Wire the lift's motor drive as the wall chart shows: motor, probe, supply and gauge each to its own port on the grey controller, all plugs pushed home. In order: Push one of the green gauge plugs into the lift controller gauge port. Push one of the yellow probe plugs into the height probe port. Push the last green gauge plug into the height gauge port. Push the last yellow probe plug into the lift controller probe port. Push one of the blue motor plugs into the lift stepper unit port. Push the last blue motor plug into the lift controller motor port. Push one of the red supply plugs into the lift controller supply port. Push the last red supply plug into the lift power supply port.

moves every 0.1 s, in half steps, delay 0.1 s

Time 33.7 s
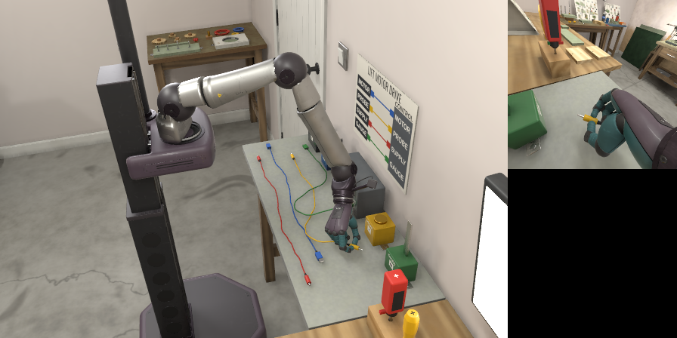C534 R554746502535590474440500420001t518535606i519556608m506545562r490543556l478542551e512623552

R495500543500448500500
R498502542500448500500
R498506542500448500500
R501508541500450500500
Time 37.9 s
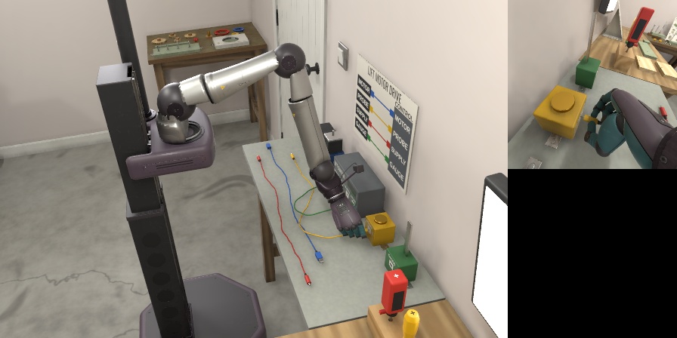C534 R564751523541591507516500401000t518535606i519556608m506545562r490543556l478542551e513624569

R503498499500504500500
R506498501500506500500
R510498503
R512498502
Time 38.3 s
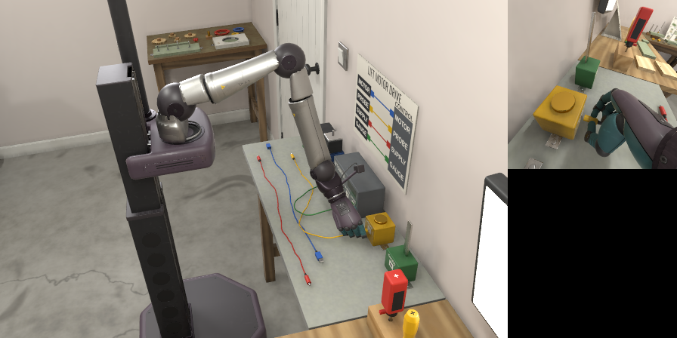C534 R565751523541591506514500401000t517535606i519556608m506545562r490543556l478542551e513624570

R513498500501502498500
R515496501
R517496502
R517496502
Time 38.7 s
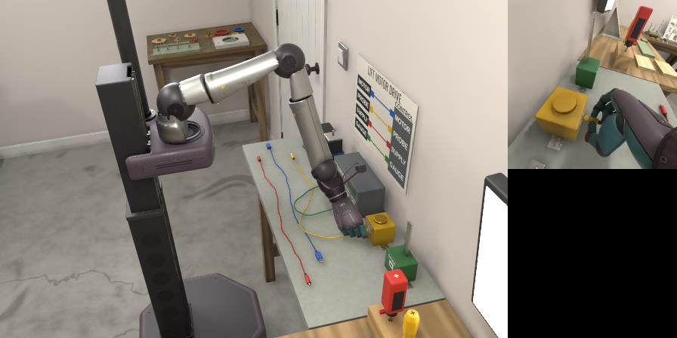C534 R566751523541591506513501401000t516535606i519556608m506545562r490543556l478542551e513625571

R519498503
R517498502
R519498503
R520498504
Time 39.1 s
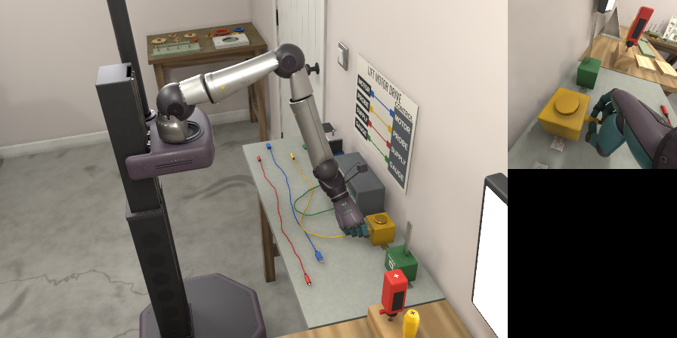C534 R567751523541591506513501401000t515535606i519556608m506545562r490543556l478542551e513626572

Rt504519488
hold
hold
hold
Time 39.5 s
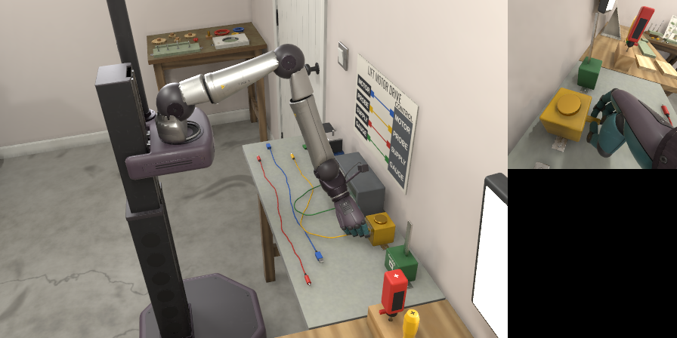C534 R567751523541591506512501401000t514536605i519556608m506545562r490543556l478542551e513626572

hold
R503498499t503510495i502490494
R495498497500500500500t501500500i500499500
R493500496t500497500i500502500e499498502
R492500498t500495502i500504500e499498502
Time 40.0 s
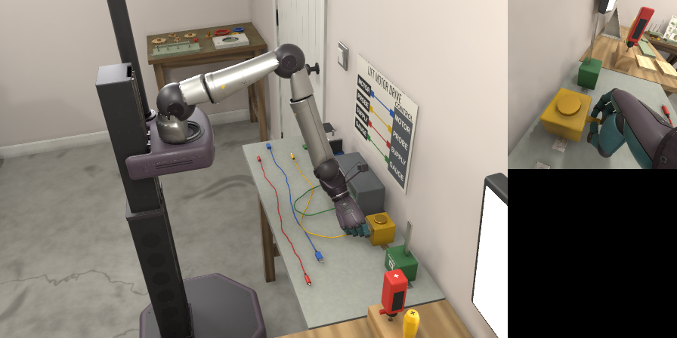C534 R567751523541591506512501401002t513535605i518557608m506545562r490543556l478542551e513625572

Rt500495500i500504500e500502504
R492496498
R487478500t502500500i499503500m500499505r500499502l500499501
R480460507t503501501m500499506r500498506l501498505
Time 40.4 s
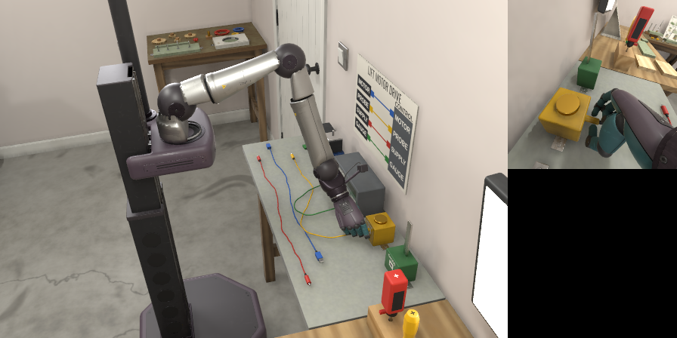C534 R567751523541591506513501401008t514530605i518562608m506545564r490543556l478541551e513625572

R470448538501498498500t503501501m500500506r500499504l500499504
R465448574501496498500t502494501i499506500m500500506r500499503l500499502
R460458608t499486502i498515500m500499505r500498504l501498503
R458468628500496500500m500499504
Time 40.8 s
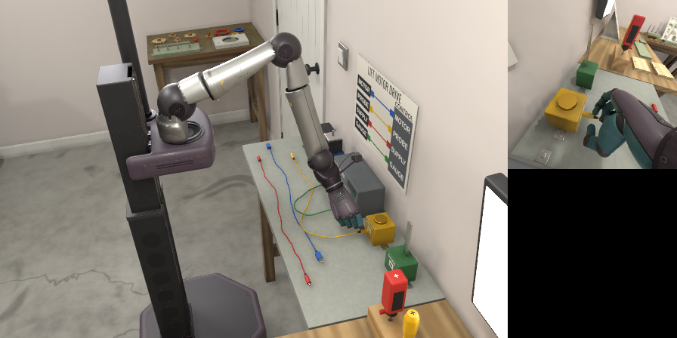C534 R562743532542591507514501401018t516524607i517570608m506544572r490540562l478539556e509616577

R458476637500496500500t499491500
R459482639500496500500t500497499r500500502l500500501
R461486640501496498500t501499499r500501501l500501501
R461488640501496498500r500501501
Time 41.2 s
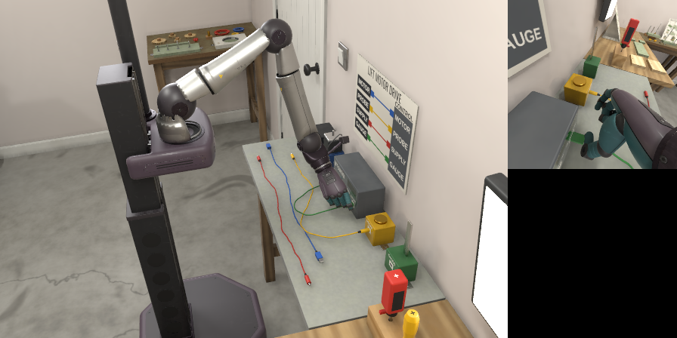C534 R556740554542591507516501401030t516516607i516578608m506543574r490539565l479538558e503611590

R463490641501496498500r500501501l500501501
R463494641500496500500
R464496642500496500500e465496561
R466498643500496500500
